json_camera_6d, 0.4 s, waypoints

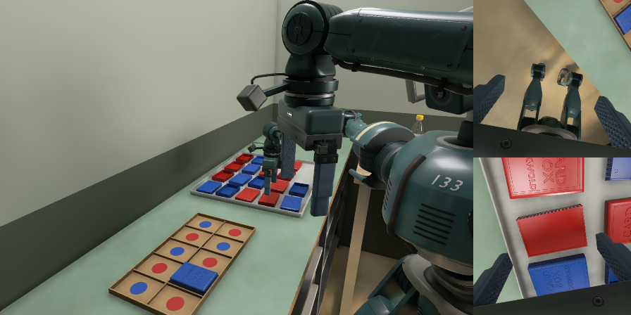R 129 105 1110, 0 94 34, 32 -32 89, 103. L 94 42 429, 0 94 34, -18 -33 93, 110. Base. Camera 549, 0 -94 -34
{"right": {"position": [0.129, 0.105, 1.110], "rotation": [-0.947, -0.110, 0.303, 0.322, -0.321, 0.891], "gripper": 0.103}, "left": {"position": [0.094, 0.042, 0.429], "rotation": [-0.985, 0.059, -0.165, -0.175, -0.334, 0.926], "gripper": 0.110}, "base": [0.000, 0.000, 0.000]}

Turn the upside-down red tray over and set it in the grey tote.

{"right": {"position": [0.130, 0.105, 1.112], "rotation": [-0.944, -0.112, 0.311, 0.330, -0.320, 0.888], "gripper": 0.103}, "left": {"position": [0.094, 0.042, 0.428], "rotation": [-0.984, 0.059, -0.165, -0.176, -0.334, 0.926], "gripper": 0.110}, "base": [0.000, 0.000, 0.000]}
